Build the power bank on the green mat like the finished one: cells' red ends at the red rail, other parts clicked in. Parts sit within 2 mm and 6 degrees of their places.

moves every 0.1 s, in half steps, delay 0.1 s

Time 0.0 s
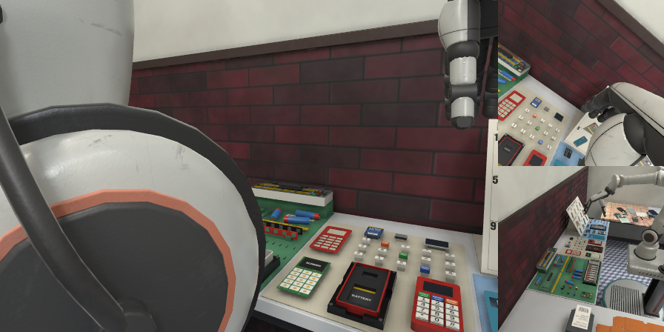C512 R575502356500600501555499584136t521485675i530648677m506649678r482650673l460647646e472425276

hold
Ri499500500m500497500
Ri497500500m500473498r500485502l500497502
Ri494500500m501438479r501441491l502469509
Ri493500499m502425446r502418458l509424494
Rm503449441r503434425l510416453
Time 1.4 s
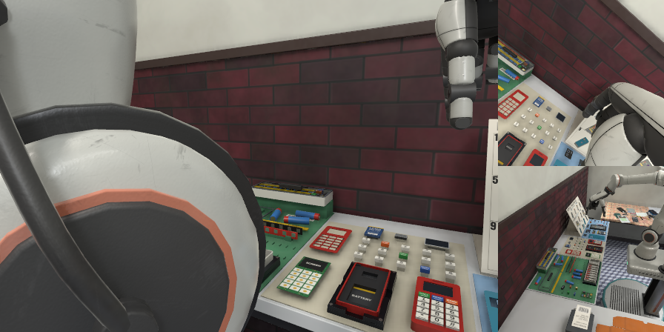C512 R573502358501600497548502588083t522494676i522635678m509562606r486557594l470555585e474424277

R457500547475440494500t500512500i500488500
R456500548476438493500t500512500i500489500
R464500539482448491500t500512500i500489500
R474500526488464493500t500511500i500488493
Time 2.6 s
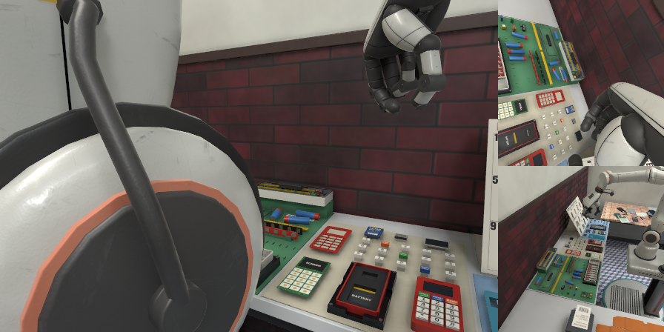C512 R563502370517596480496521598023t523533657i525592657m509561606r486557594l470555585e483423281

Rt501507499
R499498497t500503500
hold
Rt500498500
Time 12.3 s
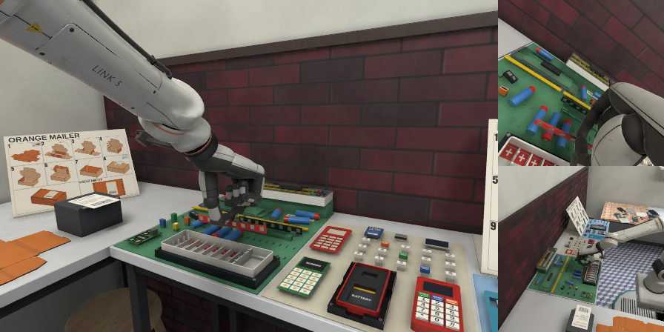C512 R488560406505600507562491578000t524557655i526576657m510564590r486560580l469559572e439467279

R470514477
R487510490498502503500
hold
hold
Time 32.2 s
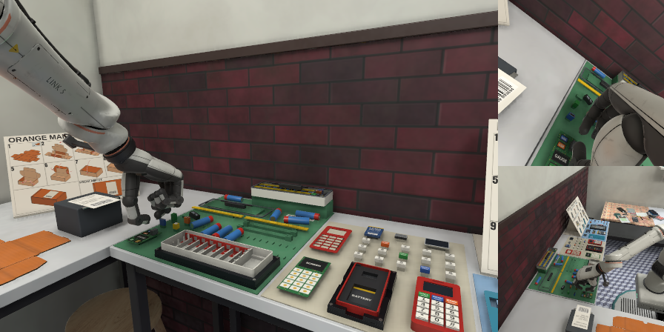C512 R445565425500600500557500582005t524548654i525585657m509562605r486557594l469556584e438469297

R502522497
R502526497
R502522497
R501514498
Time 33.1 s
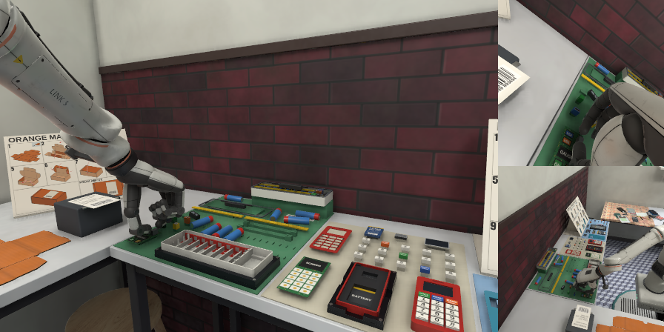C512 R446571425500600501557500582002t524549654i525584657m509562605r486557594l469556584e438469298

Rt500504500i501495500
Rt501501499i501497499
Rt501504497i501495496m500500496r500501497l501500497
Rt501507496i501493495r500500496l501501496
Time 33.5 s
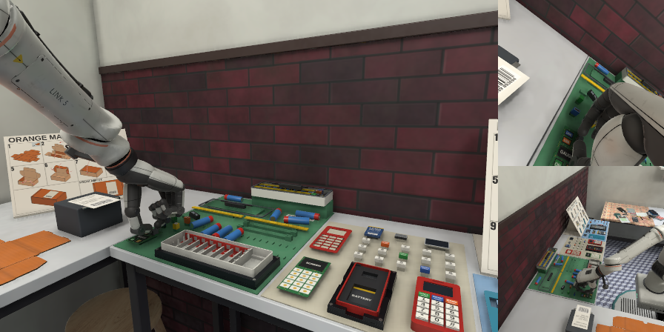C512 R446570425500600501557500582000t524550655i526582657m509562604r486557593l470556584e438469298

Rm500500495r500500496
Rm500500495r500500496l501501496
Rr500500496
Rm500500496r500501496l500501497
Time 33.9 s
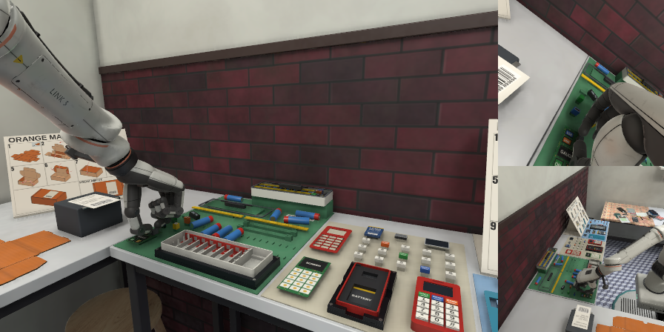C512 R446571425500600501557500582000t524550654i526582657m509562597r486557587l470557578e438469298

R501496498m500500496r500501496l500501497
R502484497m500500496r500501496l500501497
R506470494i501492497m500500496r499501496l500501497
R520454486502500501500
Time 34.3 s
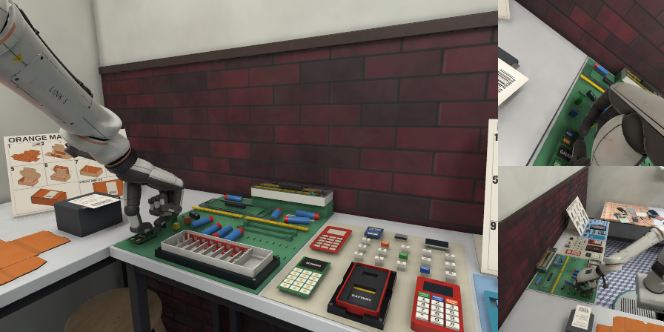C512 R446568424500600501557500582000t524550655i526582657m510562592r486558582l469559574e438469297

R539448475504500500500m500501497r499502498l500501498
R567464456506500499500
R587484443506502499500
R599496434507502500500t501508496m500501500r500502499
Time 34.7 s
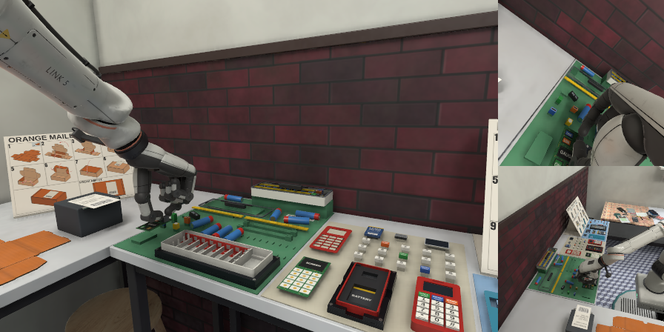C512 R459560416500600504557496582001t524550655i526581657m510563589r486560580l469560573e440467285

R605498428508502498500
R609500426509502496500
R608498428509502496500
R606498431508502498500
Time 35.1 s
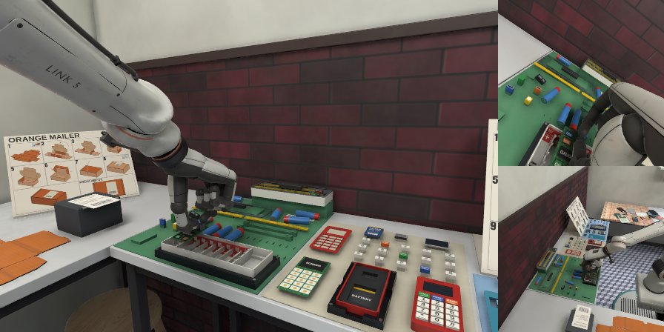C512 R483560401501599512558490581001t524550655i526581657m509564589r486561580l469560572e436468271

R601500435507502497500
R594500438507502497500
R584500444507500497500
R565498455505500496500
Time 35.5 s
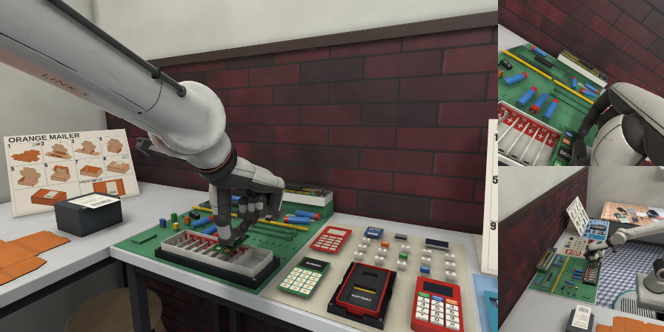C512 R503560389502598518558484580001t524550655i526581657m509564589r486561580l469560572e431468268

R543500472
R521500485
hold
hold
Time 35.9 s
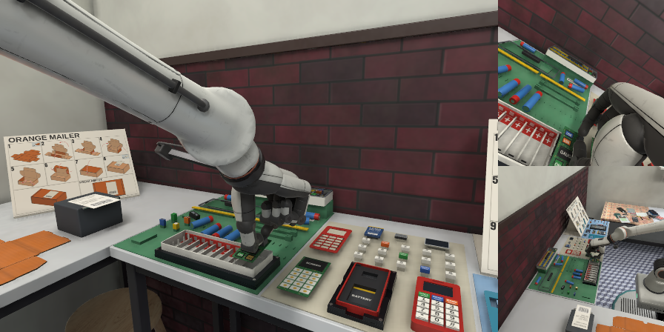C512 R508560385503598519558483580001t524550655i526581657m509564589r486561580l469560572e430468269

R499504502502498497500
R496508502504498493500
R496512500
R498514499
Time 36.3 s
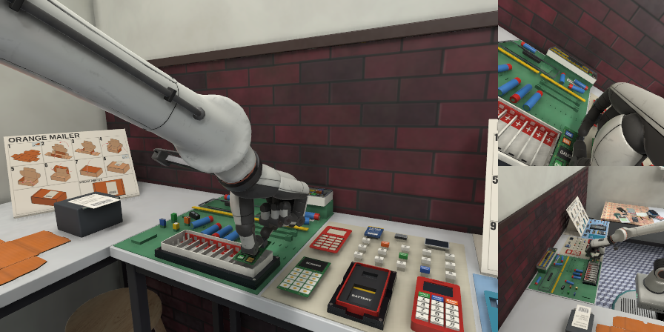C512 R508562385506598521557480580001t524550655i526581657m509564589r486561580l469560572e430468268

R500512496500498500500
R501506491
R501504494497500501500
R501506498494500501500
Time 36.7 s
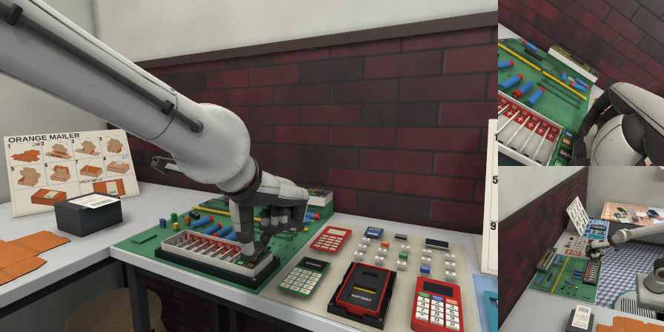C512 R508564384506598520556480581001t524550655i525582657m509564589r486561580l469560572e430468268

R501512503491500504500
R501516503488500504500
R502514504489500503500
R502508501492500502500t501506498i501494497
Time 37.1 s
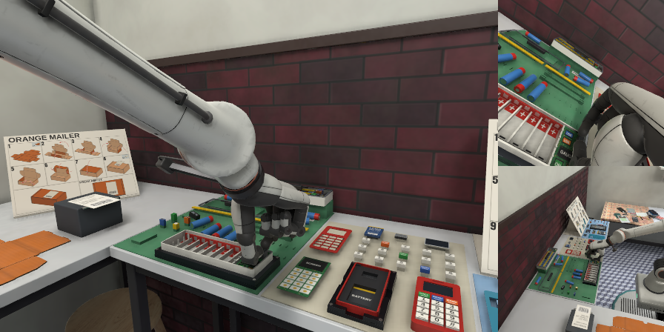C512 R508567384503599513556487582001t524550655i525581657m509564589r486561580l469560572e433468271

R500504500t500502499i500498499
Rt500499500i500501500
Rt500498500i500502500
hold
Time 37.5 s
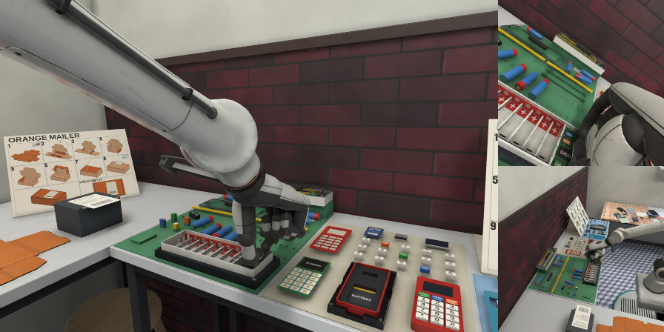C512 R508568385502599511556490582002t524549655i526582657m509564589r486561580l469560572e434468273

Rt500499500
Rt500501500
hold
Ri499501501
hold
Ri500502501
R501498498
R501492498
R498484499498498499500i499501500r501500500l499500500
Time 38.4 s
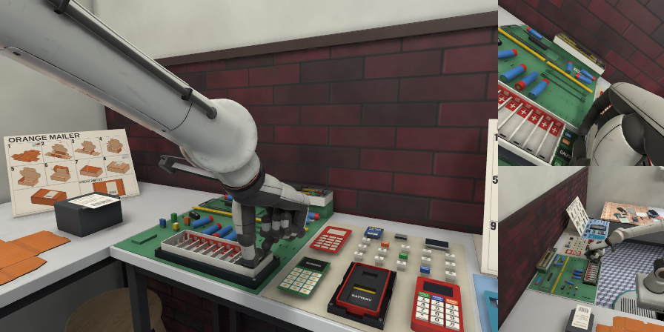C512 R508567384503599511556490582003t524550655i525585658m509564589r486561580l469560572e434468272

R496478500498496496500i500500499m500499506r501497504l500497503
R496480500498496492500m500498510r501495505l500498504
R497486498m499498510r499498508l502498508
Rm499500504r499499506l501500505
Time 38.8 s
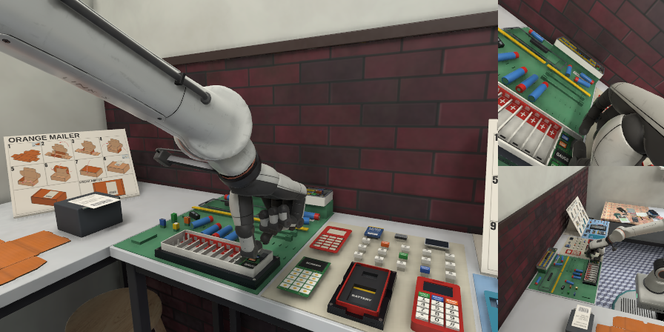C512 R508563384506599510554488583002t524550655i525585657m509561599r487557586l469557577e432468270

Ri500499500m500500503r499499504l501500502
Rt500503500i500496500m500501506r500500506l501499505
Rt500505500i501494500
Ri501494500
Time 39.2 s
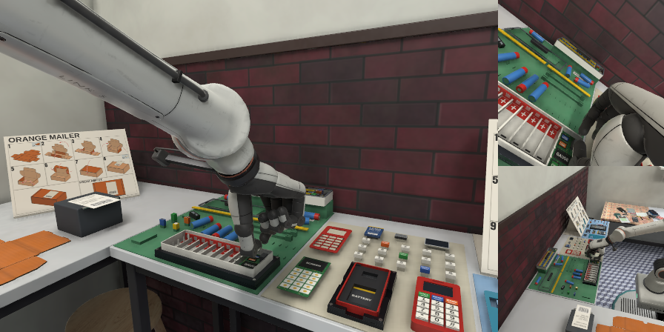C512 R508563384506599509554489583000t524552655i526581657m509562605r486557593l470556584e432468270

Rt500504500i501494499m500500501
Rt500503500i500494499
Rt500504500
Rt500500499i500499500
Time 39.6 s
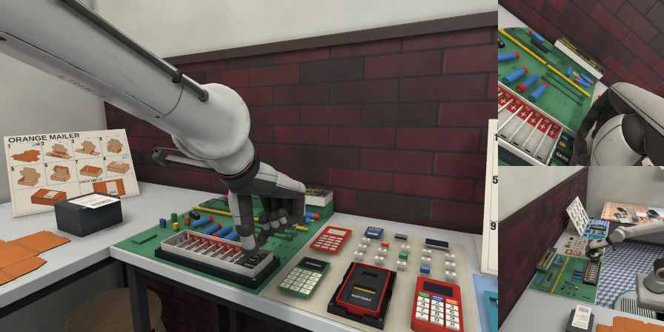C512 R508563384506599509554489583000t524557655i526575657m509562605r486557594l470556585e432468270

Rt500502498i500497498m500500499r500500499l500500499
Rm500500496r500500496l500500497
Rt501505498i501495498m500499495r500500496l500500496
Rt500502499i500498499m500500495r500500496l501501496
Rm500500496r500500496l501501496
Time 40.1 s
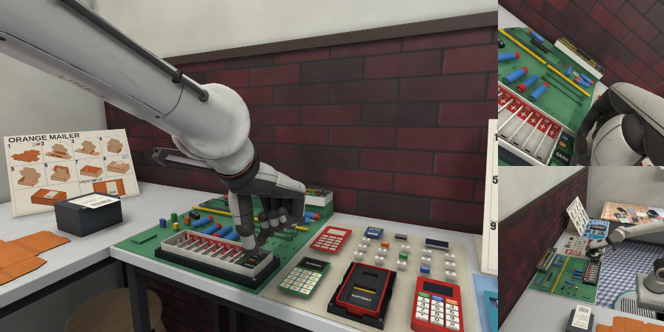C512 R508563384506599509554489583000t524557654i527574656m509561600r486557590l470556581e432468270

R500500500499498502500m500501497r500501497l500501497
R500502500m500501498
R501512498r499502499
R501520498r499501499
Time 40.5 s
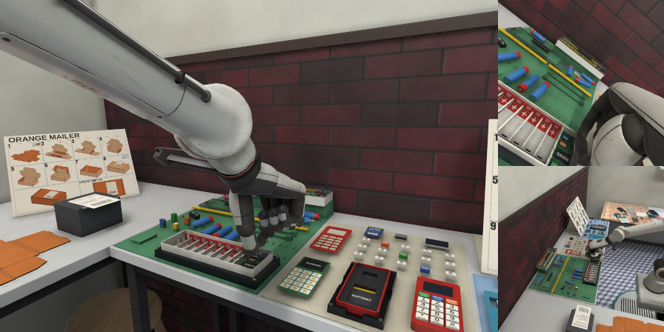C512 R508564384505599509553489584000t524557654i527574656m509563597r486558586l470557578e433468271

R501522498
R498516499t500501499
R499516497l501500500
R500520496i500499499
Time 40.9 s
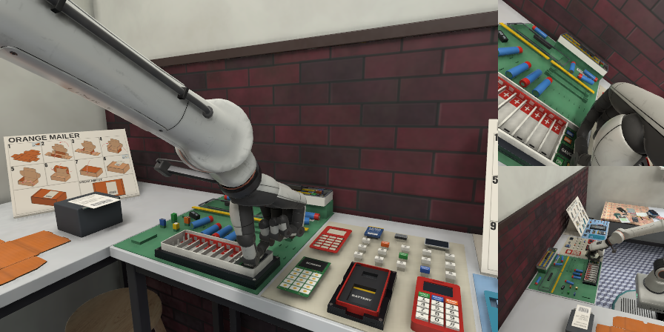C512 R508568384506599509553489584000t524556653i527574656m509563597r486558586l469557578e434468272

R499528494t501505499i501496499
R499536494t501508498i501493498m500500498r500501498l500500499
R497540493t501509498i501492498m500500496r500501496l500501497
R497544493m500500496
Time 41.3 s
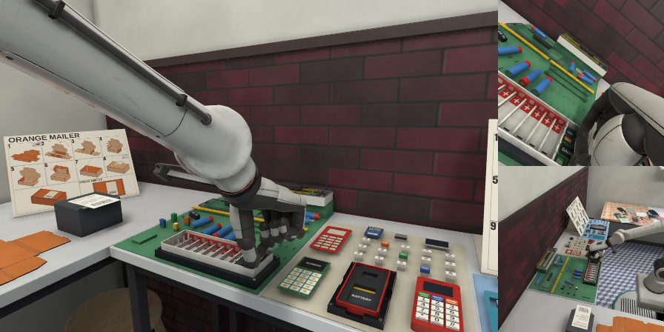C512 R508569384507599511554487584000t524557652i527574654m510563595r486559584l469558576e434467272

R497546493m500500496r500501497l500501497
R497542493m500501496r500501497
R498522496
R498502499r500502498l501501499
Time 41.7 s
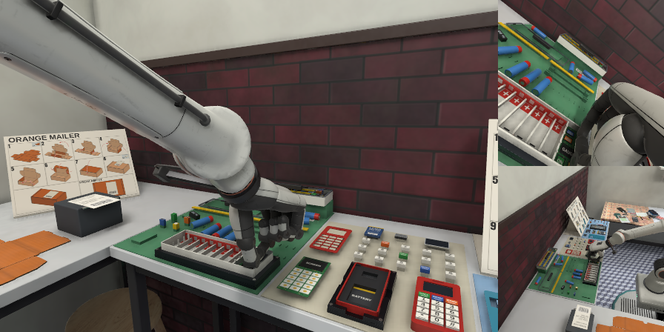C512 R508569384506599510554488584000t524557652i527574655m510564590r486560580l469559573e434468272

R500488500
R500478500
R500472500
R500476500i502492495
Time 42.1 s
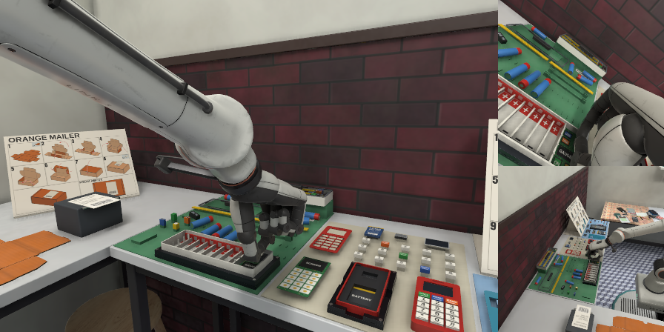C512 R508565384505599509554489584000t524558654i527574656m510564589r486561580l469560572e433468271

R500488500
hold
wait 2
Rt501504498i500496498m500501497r499501497l499501498
Rt501500500i500499500m500501499r499500499l500500499
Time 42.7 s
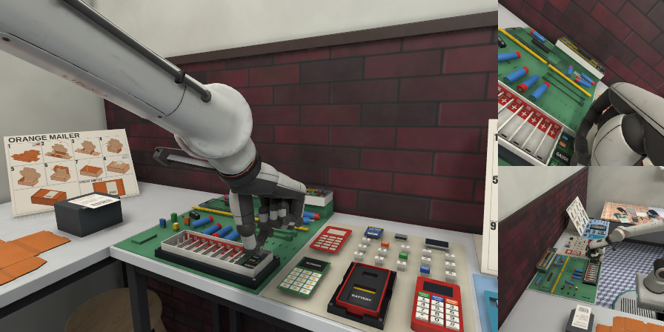C512 R508563384505599509553489584000t524558654i527573656m510564589r486561579l469560572e433468271

Rt500500499m500499503r500499502l501498502
Ri500499499m500498506r500498505l502497504
Rt500501499m499498506r500498505l501498504
Rr500499504l501499503
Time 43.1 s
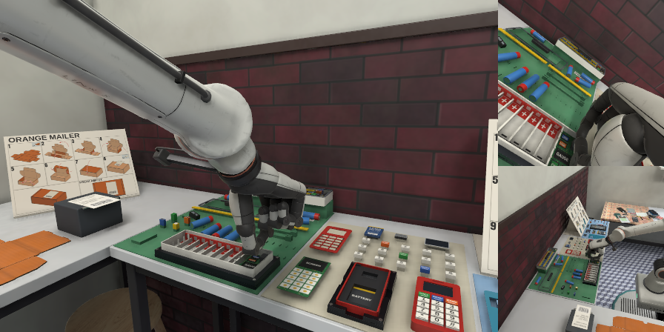C512 R508563384505599509553489584000t524556654i527574657m510563593r486560582l469558574e433468271

Rm500500503l500500502
R499498502500498500500i500499499
R491490515499490502500t500498500i500503500m500500503r500499503l501500502
R480482532499478502500t500493500i499509500m500501505r500499506l500500502
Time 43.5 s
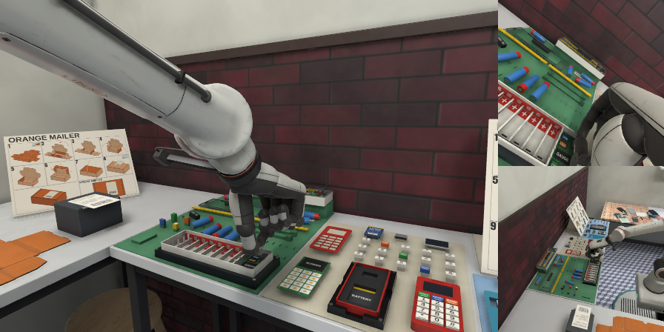C512 R507563385505599509552490585000t524556654i527575656m509562596r486559585l469557577e433468271

R468486556496462502500t500490501i498512501m500501506r500499507l500500502
R456494576493448503500r500498504l500500502
R444500595491436504500i499505500m499500503r500500503l501500502
R432498611491426504500m499500502r500500502l501500502
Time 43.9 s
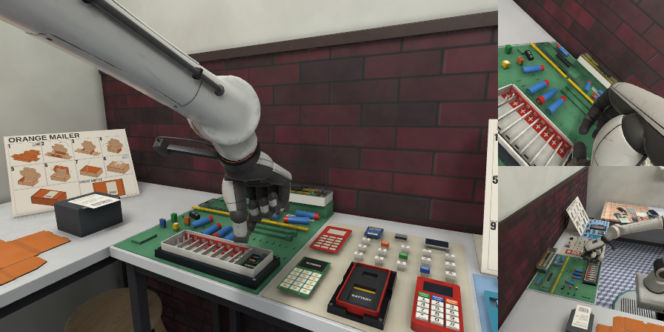C512 R499561398502600505523495597007t524546655i525587657m509563602r486557592l469557580e442467283

R429498616489422503500m500499502l500500502
R431500612492426502500m500499502l500499502
R433502605493430500500t501501500
R435508598494432499500l501499501
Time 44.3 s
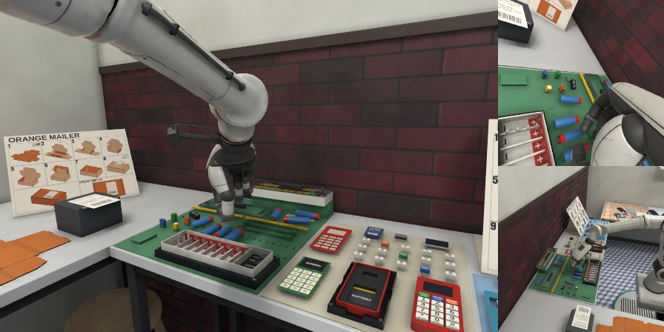C512 R484561422502600496467504594008t524546655i525588657m509562605r486557594l469556583e454473309

R439516592494436499500t500501500l501499501
R454526571496452500500l501499501
R470532545500468500500
R486522519502484501500l500500501
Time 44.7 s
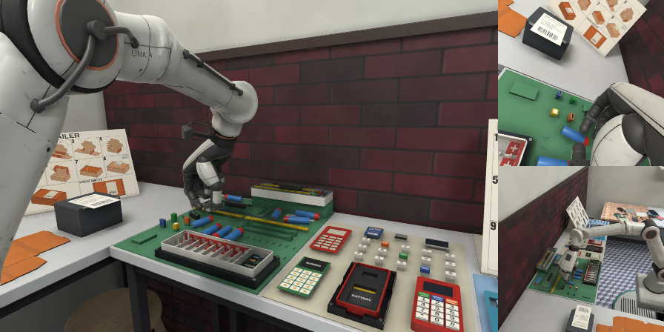C512 R473565440507599493432510572007t524547655i525588657m509562606r486557594l470555584e458485330

R495506504
hold
R501498498
hold
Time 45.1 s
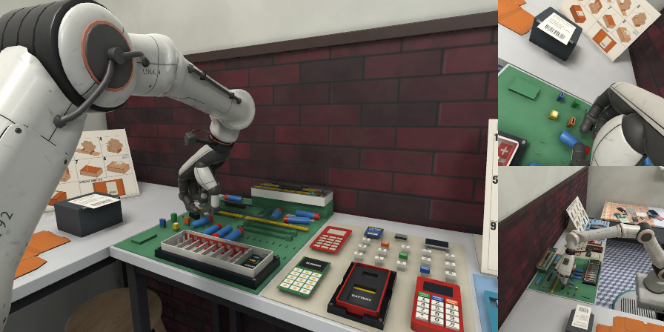C512 R472567442507600493429510569007t524547655i525588657m509562606r486557594l470555585e458486331

hold
hold
R502496497
hold
hold
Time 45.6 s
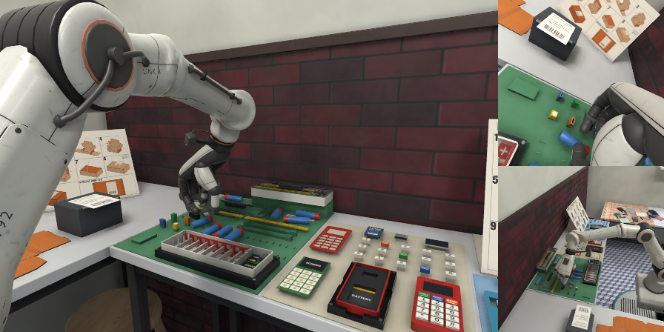C512 R472567442507600494429509570007t524547655i525588657m509562606r486557594l470555585e459486331

hold
R501510498
R501520498501502498500
R501526498
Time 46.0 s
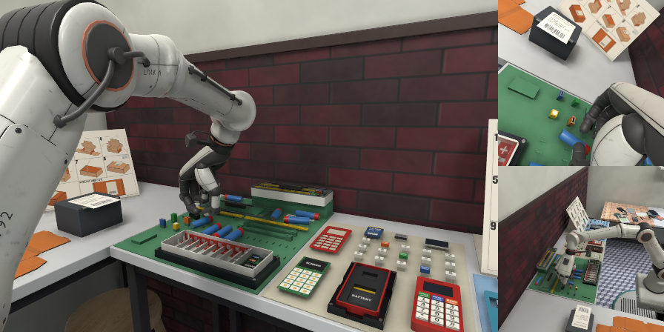C512 R472569442507600494429509570007t524547655i525588657m509562606r486557594l470555585e459486331

R501522498
R501512498500500500500
R499502497
hold
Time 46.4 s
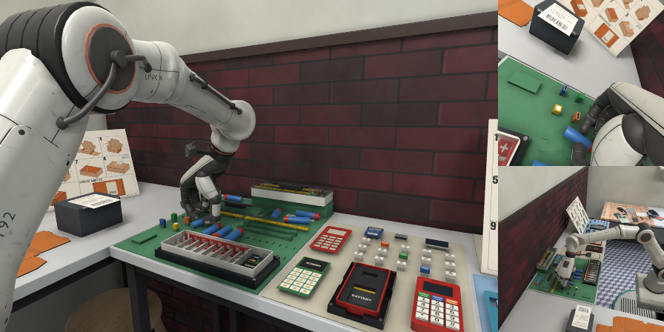C512 R472573442507600493430510570007t524547655i525588657m509562606r486557594l470555585e459487332

Rt500502500i500498500
Rt500505500i500496500
hold
Rt500503500i500496500
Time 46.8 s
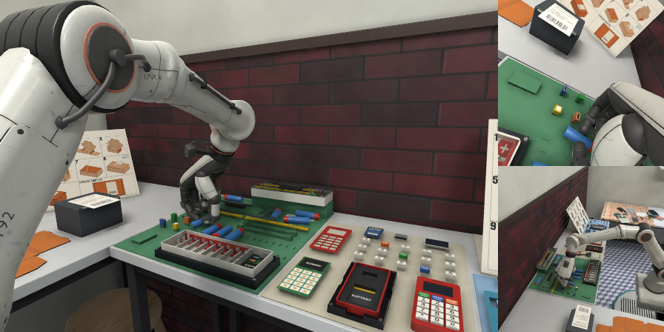C512 R472573442507600494430510570003t524550655i525586657m509562605r486557594l470555585e459486331

R501498498t500499499i500499499
Rt501501498i501497498m500500498r500500498l501500498
Rt501505497i501494497m500499495r500500496l501501496
Rt501506497i501494497r500500496
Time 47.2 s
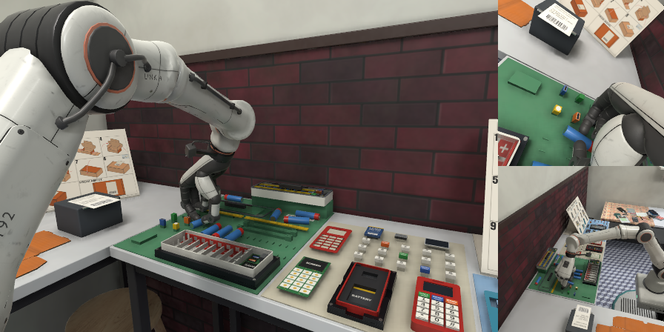C512 R472573442507600494430510570001t525550654i526584656m509561603r486557592l470556583e459487332

Rt501507497i501493497m500500495r500500496l501501496
Rm500500495r500500496l501501497
Rm500500496r500500496l500501497
Rm500500496r500501496l500501497
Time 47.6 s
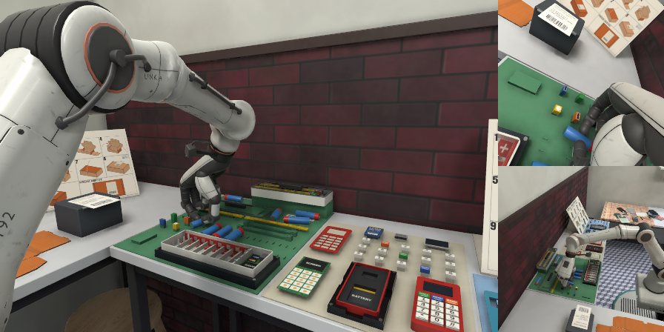C512 R472573442507600494430510570001t525550654i525584656m509561597r486557588l470557578e459487332

Rm500500496r500501496l500501497
Rt500505498i501495498
Rt500502499i500498499m500500501r500500501l500500501
Rt500499500i500501500m500500503r500499503
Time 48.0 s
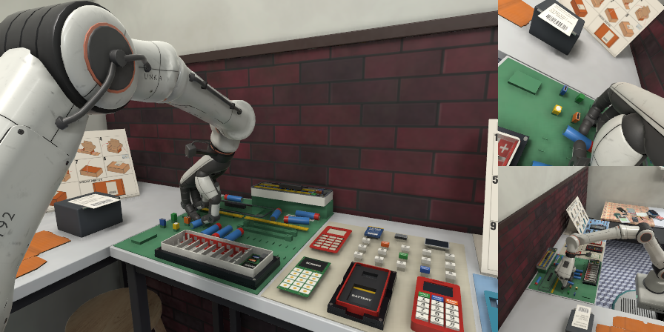C512 R472573442507600494430510570001t525550654i525584656m509561593r486558584l470558575e459487332

Rt500498500i500502500l500499502
hold
hold
Rt500503500i500497500m500501510r499500508l501498507
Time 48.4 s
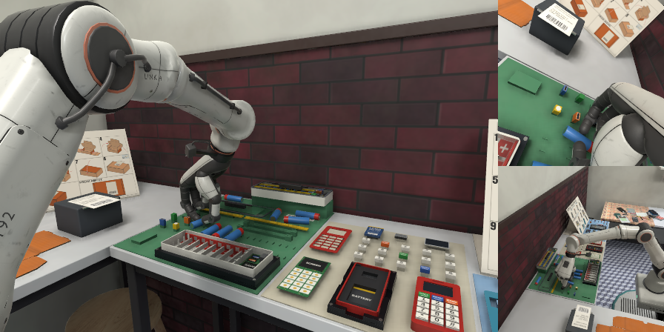C512 R472573442507600494430510570004t525548654i525586656m509561596r486557586l469557577e459487332

Rt500505500i500495500
Rt500505500
Rt500501499i500499499r500501501
Rt501503497i501496497m500500497r500501497l500501498
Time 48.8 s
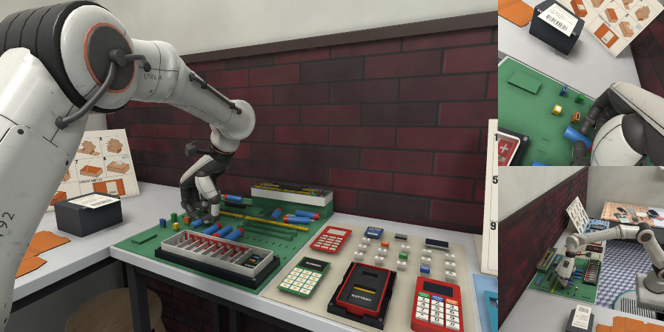C512 R472573442507600494430510570001t524550655i525584657m509562605r486557594l470555584e459486331

Rt501506496i501494496m500499495r500500496l501500496
Rt501507497m500500495r500500496l501501496
Ri501493497m500500495r500500496l501501496
Rm500500496r500500496l501501496
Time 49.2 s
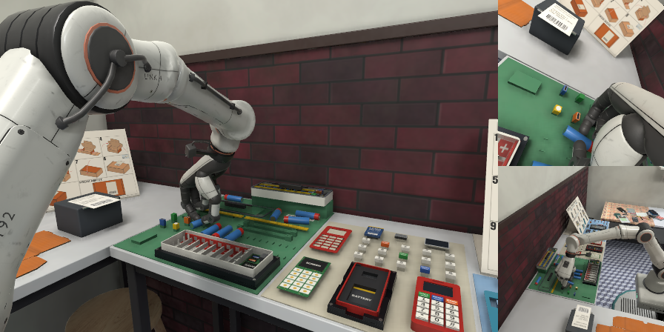C512 R472573442507600494430510570001t525550654i525584656m509562599r486557589l470557580e459487332

Rm500500496r500501496l500501497
Rm500500496r500501496l500501497
R501494498m500500496r500501496l500501497
R499482497m500500496r500501496l500501497
